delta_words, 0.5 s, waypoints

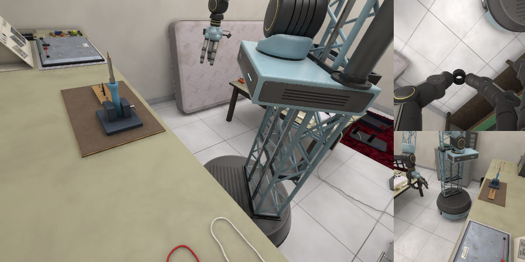R 124 368 1232, -1 100 -2, -28 -2 -96, 18, tips 0 -22 175, 30 95 176, 0 19 177, -30 94 176. Camera 1209, 6 61 79, 99 -10 0

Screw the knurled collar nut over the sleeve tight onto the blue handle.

R left 75 up 121 near 113 ccw 28 close 15t500506498i500500500m500490496r500500500
